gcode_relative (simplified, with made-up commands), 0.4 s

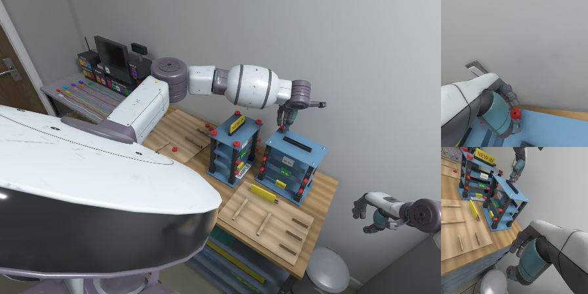R 732 -244 197, 1 0 -100, 67 74 1, 31, tips 22 32 153, 33 84 154, 9 83 154. L 879 205 269, 1 -1 -100, -69 -73 0, 32, tips 21 -32 153, 34 -83 155, 9 -84 154. Base. Camera 68 -180 890, 54 51 -67, 72 -69 5

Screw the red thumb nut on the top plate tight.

T1 G91 G1 X0.0 Y0.0 Z0.0 A0.0 B0.0 C0.0 S30.7
T2 G91 G1 X0.1 Y0.0 Z-2.6 A0.0 B0.0 C0.0 S18.2
T2 M100 (thumb) 0.2 -2.2 0.0
T2 M100 (index) 0.0 6.6 0.1
T2 M100 (middle) 0.0 5.6 0.0
